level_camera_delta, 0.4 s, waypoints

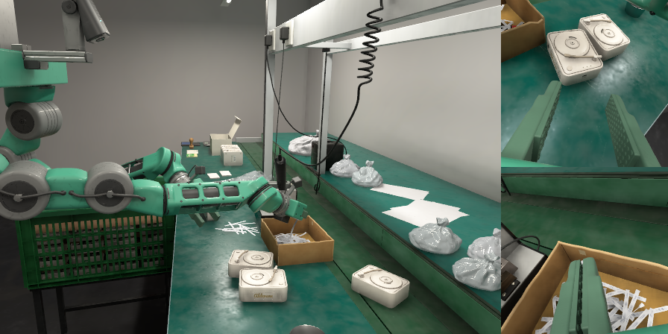R 179 420 1102, 63 47 61, 70 0 -72, 1. L -110 400 992, 62 58 -54, -65 0 -76, 50. Base. Camera 515, 0 23 97, 100 -1 0

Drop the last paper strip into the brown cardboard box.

R500500500500500500541 L500500500
